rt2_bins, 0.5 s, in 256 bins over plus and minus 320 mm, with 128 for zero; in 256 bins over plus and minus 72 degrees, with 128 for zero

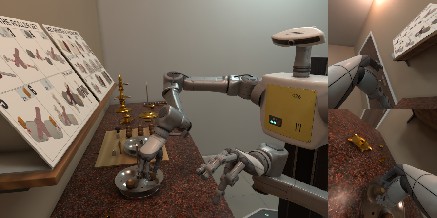R 704 -154 77, 5 -13 -99, 94 34 0, 26, tips 15 29 134, 25 72 135, 7 72 135, -11 46 60. L 722 214 237, 89 2 -46, -44 -23 -87, 104, tips 9 10 133, 25 -111 135, 7 -113 136, -11 -44 71. Base. Camera 1027 575 558, -46 -85 -27, -87 49 -5

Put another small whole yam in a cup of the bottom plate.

0 128 128 123 128 128 128 227 128 128 128 128 128 128 128 128 128 128 128 128 128 128 128 128 128 128 0 128 128 128 128 128 128 128 128 128 128 128 128 128 128 128
